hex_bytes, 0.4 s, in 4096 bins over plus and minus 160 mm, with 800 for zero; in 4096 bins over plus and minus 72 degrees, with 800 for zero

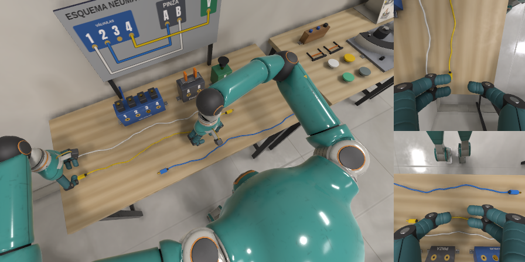R 32 624 261, 0 100 0, -87 0 -50, 25, tips 0 -22 130, 12 21 130, -12 21 130. L -418 615 128, 0 100 2, 41 1 -91, 26, tips 0 22 129, 12 -21 130, -12 -21 130. Base. Camera 768, 0 91 42, 100 0 0

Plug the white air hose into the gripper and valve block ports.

800800800800800800CBA800800800800800800800800800800800800800800800CA28008008008008008008008008008BC9D4800
